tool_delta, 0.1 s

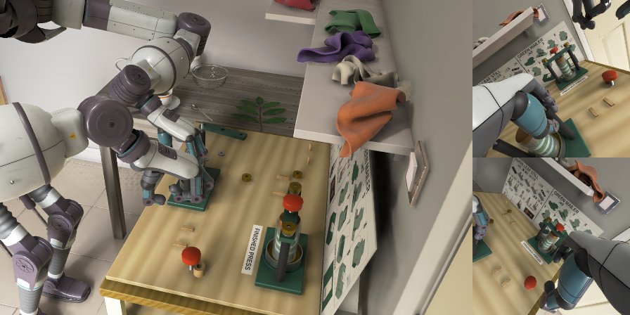R -89 610 672, 2 100 1, 99 -2 13, 29, tips 24 24 134, 25 92 135, 8 54 93. L -95 694 918, 20 98 -6, -93 21 29, 15, tips 21 -39 153, 34 -74 155, 9 -74 155. Base. Camera 841, 3 58 81, 100 -6 0

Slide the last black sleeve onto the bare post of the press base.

R500500500t500500500i500500500m500500500 L500500500500500500513t500505500i500492500m500491500 B500500500
